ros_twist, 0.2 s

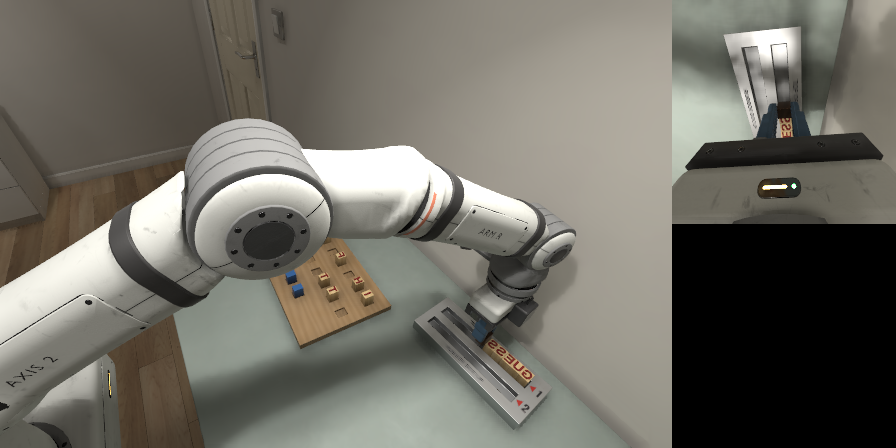R 753 -123 902, 1 0 -100, 100 9 1, 19. Base. Camera 360 -267 1417, 39 65 -65, 87 -50 1

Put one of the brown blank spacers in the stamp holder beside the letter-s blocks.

twist: {linear: {x: 0.002, y: 0.000, z: -0.049}, angular: {x: 0.00, y: 0.00, z: 0.00}}
gripper: {position: 0.009}
cmd_vel: {linear: {x: 0.000, y: 0.000}, angular: {z: 0.00}}
